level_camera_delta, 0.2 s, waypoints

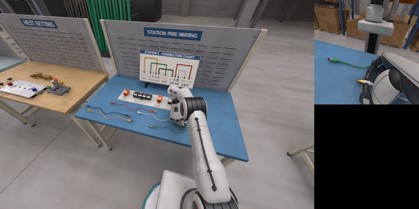R 230 782 526, 44 89 -13, -27 0 -96, 0, tips 25 51 153, 29 79 156, 9 61 102, -14 57 91, -30 56 82. Base. Camera 779, 0 72 69, 100 0 0

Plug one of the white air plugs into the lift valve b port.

R499489499500500500501t502521490i501480488m500500495r500500496l501501496 B500500500
